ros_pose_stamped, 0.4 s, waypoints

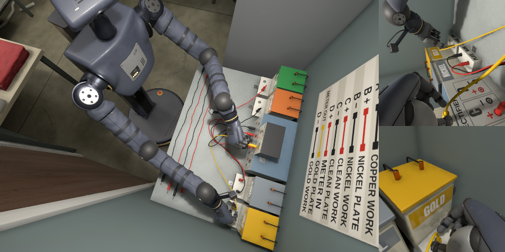R 790 -336 85, 46 34 -82, 59 -81 0, 6, tips 16 32 124, 17 62 125, 6 43 70, -10 41 61, -21 39 55. L 696 -59 179, 80 15 -58, -18 98 0, 6, tips 15 -32 124, 16 -62 125, 7 -43 69, -10 -41 62, -21 -39 55. Base. Camera 573 -275 975, -17 20 -97, 88 48 -5
right_pose: {position: {x: 0.7901, y: -0.3361, z: 0.0850}, orientation: {x: -0.906, y: -0.298, z: -0.285, w: 0.092}}
right_gripper: {position: 0.0055}
right_thumb: {thumb_x: 0.0159, thumb_y: 0.0322, thumb_z: 0.1243}
right_index: {index_x: 0.0166, index_y: 0.0624, index_z: 0.1254}
right_middle: {middle_x: 0.0062, middle_y: 0.0430, middle_z: 0.0702}
right_ring: {ring_x: -0.0099, ring_y: 0.0411, ring_z: 0.0607}
right_little: {little_x: -0.0214, little_y: 0.0391, little_z: 0.0552}
left_pose: {position: {x: 0.6965, y: -0.0588, z: 0.1789}, orientation: {x: -0.080, y: 0.885, z: 0.042, w: 0.458}}
left_gripper: {position: 0.0063}
left_thumb: {thumb_x: 0.0154, thumb_y: -0.0316, thumb_z: 0.1243}
left_index: {index_x: 0.0157, index_y: -0.0623, index_z: 0.1255}
left_middle: {middle_x: 0.0068, middle_y: -0.0433, middle_z: 0.0693}
left_ring: {ring_x: -0.0098, ring_y: -0.0413, ring_z: 0.0618}
left_little: {little_x: -0.0212, little_y: -0.0389, little_z: 0.0554}
base: {forward: 0.0000, left: 0.0000, turn_left: 0.000}

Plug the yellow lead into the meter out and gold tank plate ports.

right_pose: {position: {x: 0.7891, y: -0.3354, z: 0.0838}, orientation: {x: -0.906, y: -0.298, z: -0.285, w: 0.092}}
right_gripper: {position: 0.0000}
right_thumb: {thumb_x: 0.0148, thumb_y: 0.0360, thumb_z: 0.1243}
right_index: {index_x: 0.0154, index_y: 0.0585, index_z: 0.1254}
right_middle: {middle_x: 0.0062, middle_y: 0.0434, middle_z: 0.0747}
right_ring: {ring_x: -0.0099, ring_y: 0.0399, ring_z: 0.0663}
right_little: {little_x: -0.0215, little_y: 0.0390, little_z: 0.0594}
left_pose: {position: {x: 0.6981, y: -0.0585, z: 0.1787}, orientation: {x: -0.084, y: 0.882, z: 0.044, w: 0.462}}
left_gripper: {position: 0.0000}
left_thumb: {thumb_x: 0.0151, thumb_y: -0.0364, thumb_z: 0.1242}
left_index: {index_x: 0.0158, index_y: -0.0573, index_z: 0.1255}
left_middle: {middle_x: 0.0063, middle_y: -0.0435, middle_z: 0.0744}
left_ring: {ring_x: -0.0098, ring_y: -0.0405, ring_z: 0.0662}
left_little: {little_x: -0.0212, little_y: -0.0393, little_z: 0.0596}
base: {forward: -0.0001, left: 0.0000, turn_left: 0.000}
